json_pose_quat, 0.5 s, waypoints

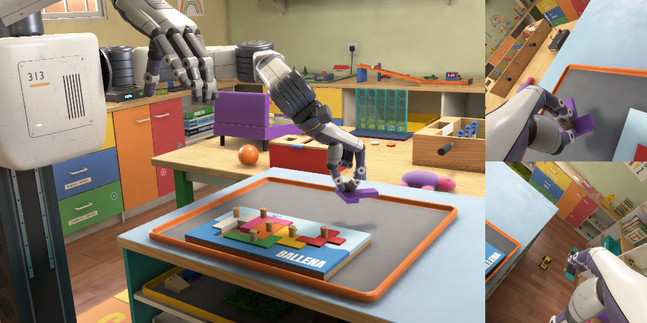R 609 -123 338, 0 0 -100, 100 0 0, 96, tips 15 -12 123, 21 106 124, 4 106 125, -13 107 122, -28 104 102. L 665 278 91, 1 1 -100, -58 -81 -1, 5, tips 15 -36 124, 23 -56 126, 6 -57 125, -10 -42 59, -21 -41 54. Camera 1130 -653 431, -59 76 -26, 80 60 -6
{"right": {"position": [0.609, -0.123, 0.338], "rotation": [0.000, -0.707, -0.707, 0.000], "gripper": 0.096, "thumb": [0.015, -0.012, 0.123], "index": [0.021, 0.106, 0.124], "middle": [0.004, 0.106, 0.125], "ring": [-0.013, 0.107, 0.122], "little": [-0.028, 0.104, 0.102]}, "left": {"position": [0.665, 0.278, 0.091], "rotation": [0.004, -0.952, 0.305, -0.001], "gripper": 0.005, "thumb": [0.015, -0.036, 0.124], "index": [0.023, -0.056, 0.126], "middle": [0.006, -0.057, 0.125], "ring": [-0.010, -0.042, 0.059], "little": [-0.021, -0.041, 0.054]}}

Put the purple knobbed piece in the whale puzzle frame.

{"left": {"position": [0.581, 0.188, 0.091], "rotation": [0.002, -0.871, 0.491, 0.000], "gripper": 0.000, "thumb": [0.015, -0.042, 0.122], "index": [0.023, -0.052, 0.125], "middle": [0.006, -0.054, 0.124], "ring": [-0.010, -0.042, 0.058], "little": [-0.021, -0.041, 0.053]}}
